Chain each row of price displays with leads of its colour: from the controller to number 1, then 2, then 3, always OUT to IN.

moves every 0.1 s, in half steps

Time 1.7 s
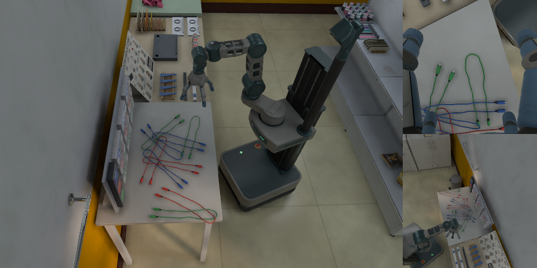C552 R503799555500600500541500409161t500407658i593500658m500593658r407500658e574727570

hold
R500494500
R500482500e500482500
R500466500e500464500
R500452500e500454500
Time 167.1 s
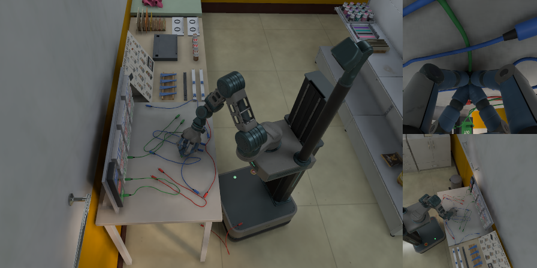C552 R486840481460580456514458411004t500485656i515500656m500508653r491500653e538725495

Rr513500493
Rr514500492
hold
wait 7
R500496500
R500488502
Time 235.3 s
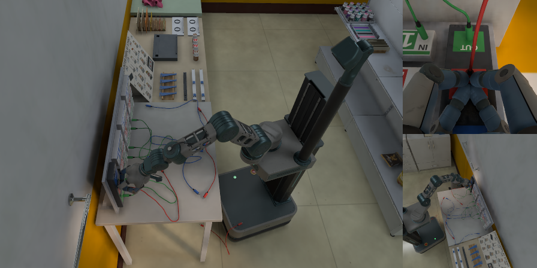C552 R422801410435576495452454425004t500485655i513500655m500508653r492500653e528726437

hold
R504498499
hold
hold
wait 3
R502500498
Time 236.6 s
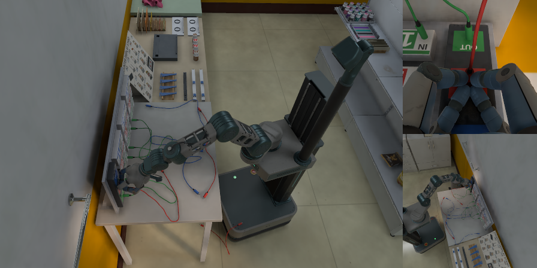C552 R422801410435576495452454425013t500482655i516500655m500514654r487500654e528726437

R502500500t500488503i515500503r486500504
R502498500t500491502i509500502m500512504r487500504
R503492503t500498501i502500501m500510504r488500504
R509488504t500501500m500510503r488500504
R522480505t500503500m500509503r489500504e527486498
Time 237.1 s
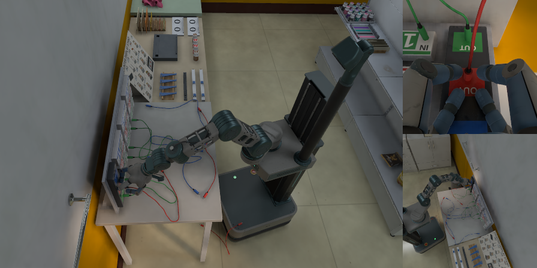C552 R425799410435576495452454425035t500473658i526500658m500527658r474500657e530725437

R535478507500502500500
R550484517501508496500m500499500r499500500
R556498534500518492500m500496499r504500499
R556520555501528488500r505500499
R556538571499538485500m500497499r504500499
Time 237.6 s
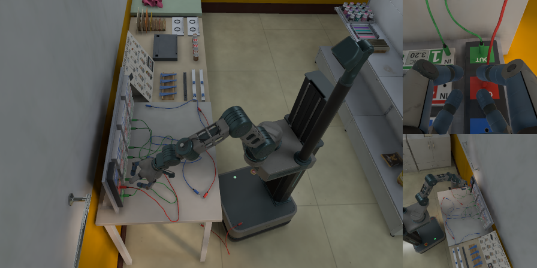C552 R438799419439579504439457434034t500474658i526500658m500527658r473500658e539719437

R556552585498544481500
R556560594496548479500
R555562597494550478500
R555562596494550480500
R549556586493546484500
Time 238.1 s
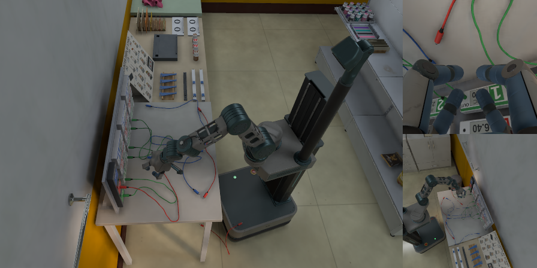C552 R453815444460589522411467469033t500474658i526500658m500526658r474500658e539719440

R542548572493538486500
R530534551494526489500
R519522535495516493500
R511510517498508498500
hold
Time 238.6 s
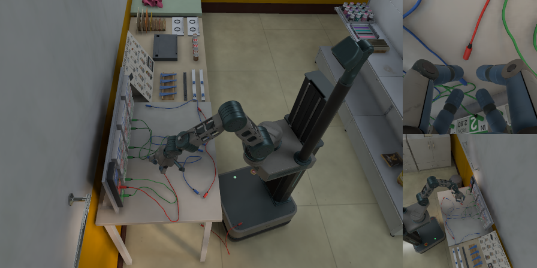C552 R459822454470592525405472487033t500474658i526500658m500526658r474500658e536720444

hold
hold
hold
R498514502505510505500
R497532505512522513500
R495554505521534519500
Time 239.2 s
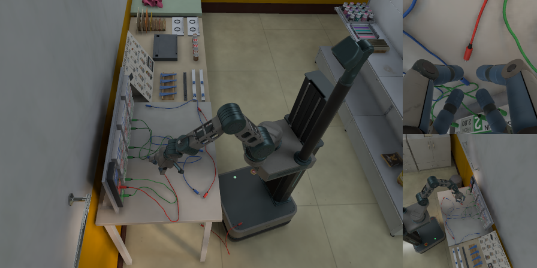C552 R459825455468590530405469493033t500474658i526500658m500526658r474500658e534722442

R495564505524540521500
R497558503521532517500
R500544502514520509500
R500532502
R500526500502502502500
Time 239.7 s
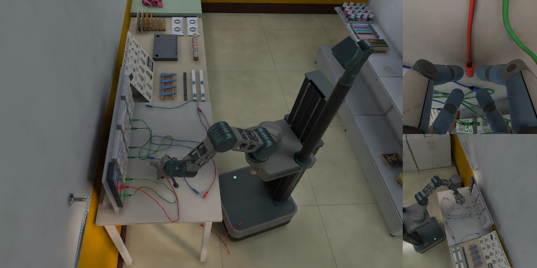C552 R458838456468580550410458509033t500474658i526500658m500526658r474500658e526736430

R500514500
R502506500t500507500i494500500m500494500r507500500
R500506500t500506498i493500497m500491497r509500496
Rt500516492i476500488m500475487r526500487
Rt500525484i463500474m500461474r539500473
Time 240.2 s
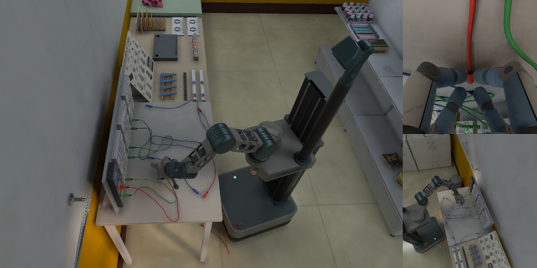C552 R458840456467580550410458509016t500482656i518500655m500517655r484500655e525737430

Rt500525485i463500474m500466475r535500475
Rt500518490i473500482m500481487r519500487
Rt500511495i481500490m500489494r511500494
Rt500508496i485500492m500493496r507500496
hold
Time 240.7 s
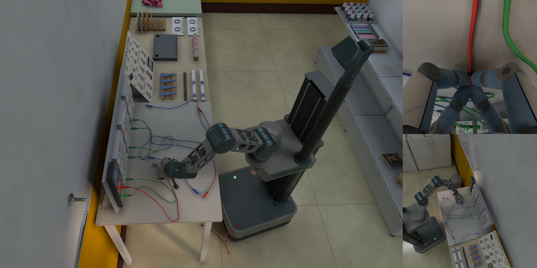C552 R458840456467580550410458509007t500484655i516500655m500510652r491500652e525737430

Rt500510495m500491495r509500495
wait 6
R500494500
R500488500
R502476498
R500464498500496500500
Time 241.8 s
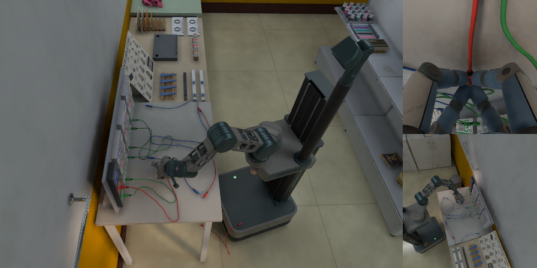C552 R458836456467580550410458509007t500484655i516500655m500510652r491500652e526735430

R493452505500488500500
R480446516500476500500
R464446533500462500500t500511495i482500490m500489494r511500494
R452448545498450498500e521454566
R443452555498440498500t500514492i478500486m500485490r515500490
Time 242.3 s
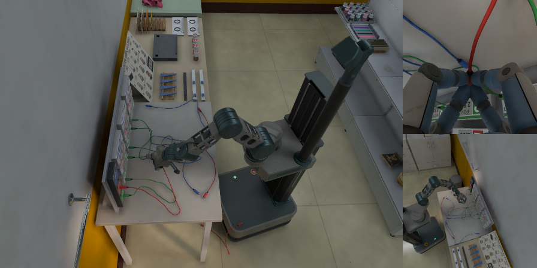C552 R449823462454581537411459480007t500484655i516500655m500510652r491500652e532725440

R436456560498434500500t500518490i473500483m500480487r519500487
R433460564498432500500t500520488i469500479m500477483r523500483
R434460562498432500500t500522486i466500475m500474480r526500480
R441462555498438500500t500524483i464500471m500471476r529500476
R449468547498448500500t500524484
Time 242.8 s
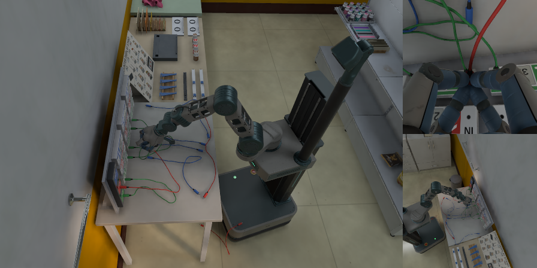C552 R433812477442581507436459435004t500486654i514500654m500509652r492500651e530718464

R462478533498462500500i465500472
R475486519498476500500m500471477
R488494508498488500500t500522486i467500475m500474480r526500480
Rt500517490i474500482m500480486r520500486
Rt500512494i481500488m500487492r512500492
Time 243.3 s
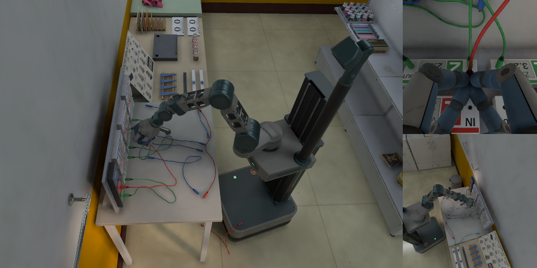C552 R428810480442581497446459426004t500486654i514500654m500509652r492500652e526718472

R502500500t500509496i485500492m500491495r508500495
Rm500491495r509500495
hold
hold
hold
R490484500500498500500
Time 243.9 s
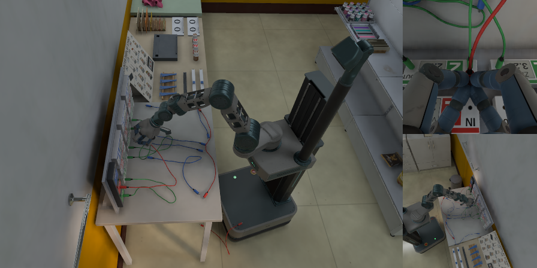C552 R429810480442581497446459427006t500485655i514500655m500510653r491500652e526718472

R480468500500496498500
R470460498501496496500
R468466497501496496500
R472478498
R480492500t500512493i481500488m500486491r514500491
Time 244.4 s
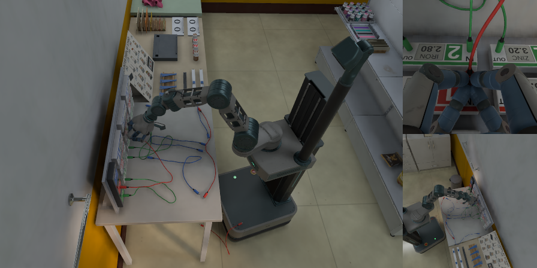C552 R422802480444583496447460425006t500485655i514500655m500510653r491500652e524719474

R488496499500500510500t500515491i477500484m500482488r518500488
R494496501498500518500t500518489i473500481m500478485r522500485
R494492501498500518500t500520487i469500477m500475481r525500481
R488492499497500514500t500523485i466500473m500472478r528500478
R484494501492500509500t500524484i464500471m500471476r529500476
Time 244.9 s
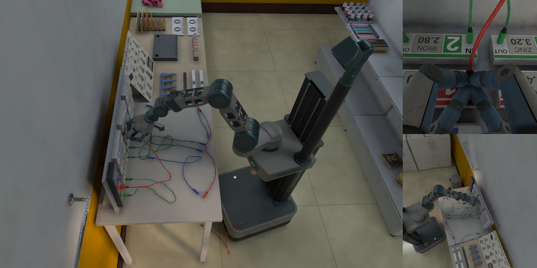C552 R420801480436577495452454425005t500485655i514500655m500509652r492500652e525718474

R483496503485500505500
R485496505477500503500
R487496505475500503500
R493496503491500502500
R492496498512498502500
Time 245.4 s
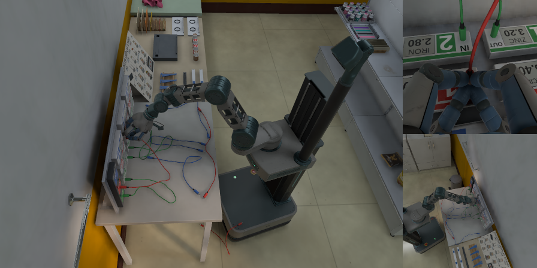C552 R418801480435575484452444433005t500485655i514500655m500509652r492500652e523719479

R491496494526500503500
R491496492532500505500
R491496494530500504500
R491496496520500504500
R490494500502500502500
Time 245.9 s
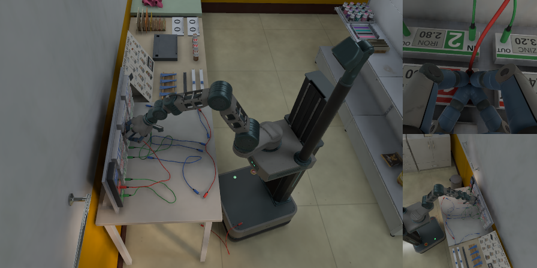C552 R419801479435576500452459422005t500485655i514500655m500509652r492500652e524719471

R489494504489500502500
R487494503487500503500
R487494503491500504500
R487494501
hold
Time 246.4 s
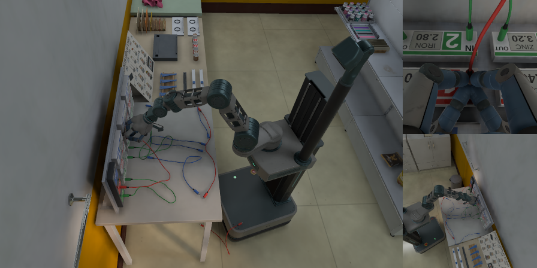C552 R418801479435576495452454425005t500485655i514500655m500509652r492500652e524719474

hold
R494496501
R498496502
R504498501
R508498502
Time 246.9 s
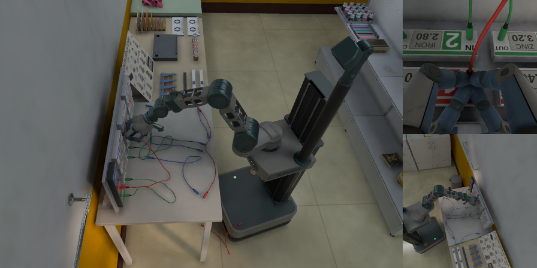C552 R419801479434575495453453425005t500485655i514500655m500509652r492500652e525718474

R508498502
hold
hold
R506498501500500498500
R504500501
Rt500516489i474500481m500480485r519500485
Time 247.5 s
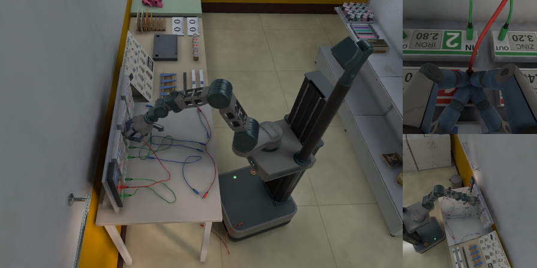C552 R419801479434575495453453425005t500485655i514500655m500509652r492500652e525718474

R502498500t500502498i494500495m500500499r500500499
Rt500491502i509500502m500515505r485500505
Rt500489503i512500502m500516505r483500505
R504500501t500487504i514500504
R504498501t500494501i508500502m500510503r489500503
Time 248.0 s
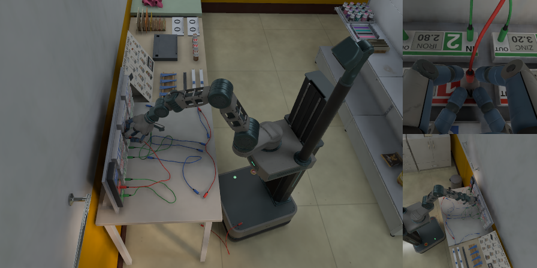C552 R420801480434575495453454425028t500474658i525500657m500520656r480500655e525718474

R508492500t500499500i502500501m500509503r490500503
R516486499m500508503r491500504
R530478502m500506502r493500503
R543478507500502498500t500501500m500501500r499500501
R559482523500508498500m500498499r502500499
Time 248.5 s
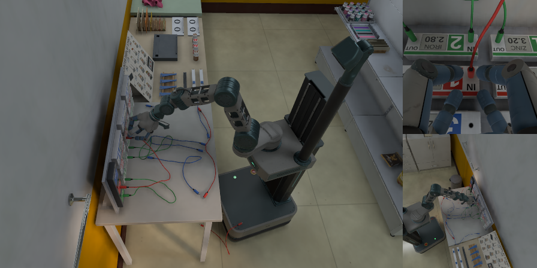C552 R426797481434575495452454425036t500474657i526500658m500529658r471500659e531715473

R570492537499514496500m500497499r503500499
R577506559499522494500e552484488
R582518575500528490500
R588526584500534490500
R589530592498536489500
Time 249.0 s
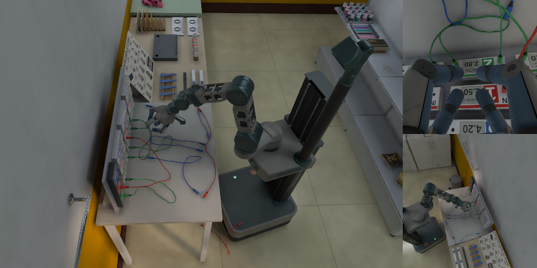C552 R448800499440579510433457440032t500475657i526500658m500526657r474500658e544710471

R588532594496536489500
R588532594497536487500
R588532594497538487500
R588532594496536489500
R589532592496536491500
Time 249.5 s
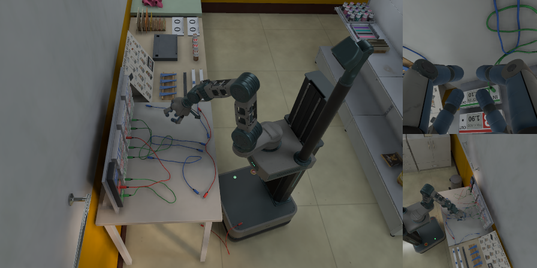C552 R472808524453585524414462466032t500475657i526500658m500526657r474500658e549709475

R588532594496536491500
R588532594494536491500
R588532594494536491500
R586532594494536491500
R585530590493536492500
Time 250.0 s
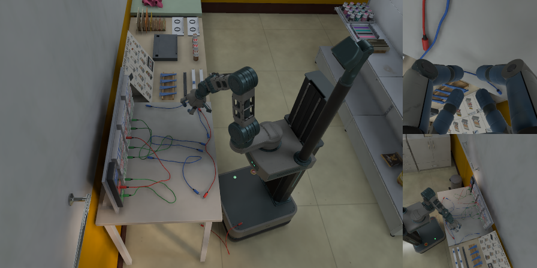C552 R493816547468589532406468495032t500475657i526500658m500526657r474500658e548709485

R578528584493532494500
R569524572493528494500
R550518552495520495500
R530510533498514498500
R515504515
